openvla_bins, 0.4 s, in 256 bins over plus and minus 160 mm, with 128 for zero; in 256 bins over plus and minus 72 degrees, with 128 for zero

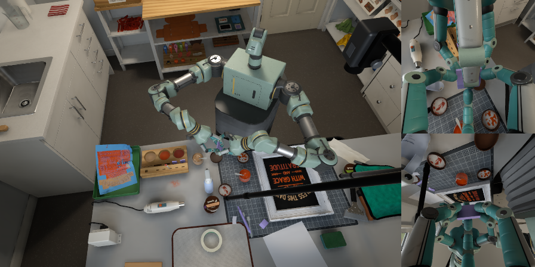R 82 60 1181, 68 51 53, 54 -83 11, 30, tips 0 -23 147, 19 11 147, -20 12 147. L 97 72 1192, -68 17 71, -6 -98 17, 40, tips 0 33 134, 25 -14 132, -19 -11 129. Base. Camera 1280, -7 -53 -84

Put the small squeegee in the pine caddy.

128 128 128 128 128 128 30 128 134 128 124 125 128 132 126 128 128 128 128 128 128 128 44 128 128 128 128 128 128 128 128 128 128 128 128
